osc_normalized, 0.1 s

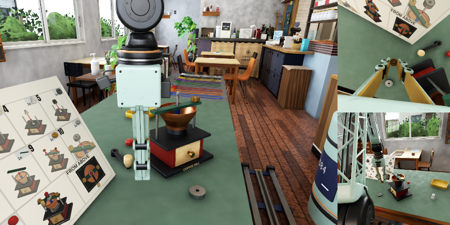R 642 227 79, -1 -1 -100, 24 -97 1, 25. Camera 503 674 380, 17 -93 -34, -98 -19 2

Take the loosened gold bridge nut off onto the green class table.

[-0.005, 0.005, -0.072, -0.001, 0.004, -0.150, 1.00]
